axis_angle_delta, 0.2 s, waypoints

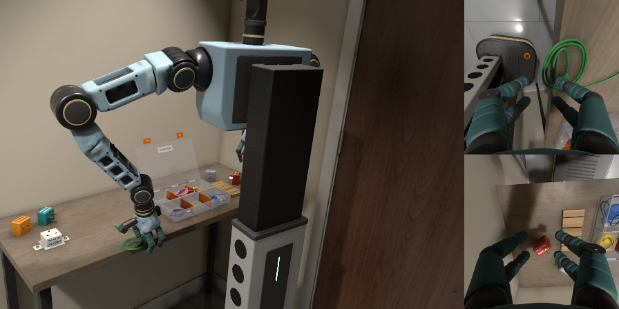R 359 -290 896, 0 0 -100, -10 99 0, 40, tips 19 -28 131, 19 28 131, -19 28 131, -19 -28 131. L 142 270 775, 20 -23 -95, 98 14 17, 37, tips 19 26 131, 19 -27 131, -19 -26 131, -19 26 131. Base. Camera -864 750 1465, 75 -58 -33, -59 -80 8

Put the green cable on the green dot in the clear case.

right position: 0.0 0.0 0.0; rotation: -0.07 -0.97 0.21 0.4; gripper: 4.0; thumb: 0.0 0.0 0.0; index: 0.0 0.0 0.0; middle: 0.0 0.0 0.0; ring: 0.0 0.0 0.0
left position: 0.1 -0.1 -0.8; rotation: 0.11 -0.99 0.00 17.3; gripper: 3.7; thumb: 0.0 0.0 0.0; index: 0.0 0.0 0.0; middle: 0.0 0.0 0.0; ring: 0.0 0.0 0.0
base: 0.0 0.0 0.0
